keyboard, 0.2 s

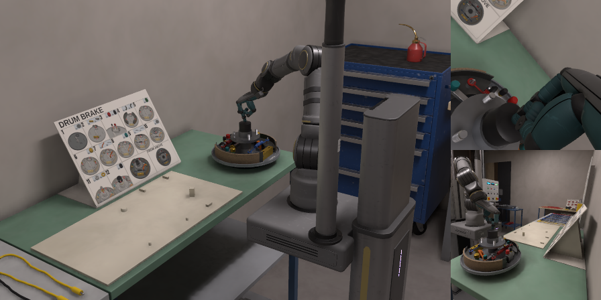R 50 669 1894, 0 100 1, -84 -1 54, 0, tips 18 37 67, 15 39 104, 5 37 63. Base. Camera 1689, -1 38 92, 100 3 0

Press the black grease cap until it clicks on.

> a1 r24
